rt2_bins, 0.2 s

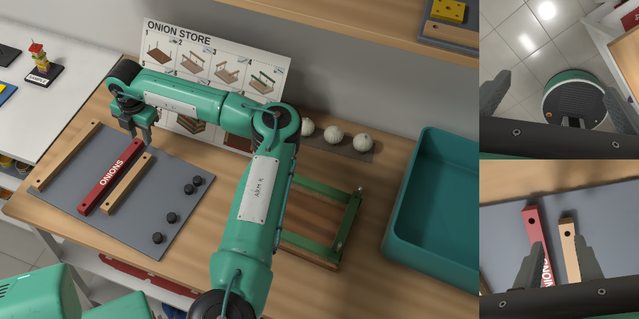R 669 -264 107, -1 0 -100, -77 -63 1, 36. L 646 252 211, 0 0 -100, 0 -100 0, 110. Base. Camera -114 -180 1060, 52 -25 -81, -40 -91 2

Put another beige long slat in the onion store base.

0 156 155 123 128 128 128 172 128 128 128 128 128 128 0 128 128 128
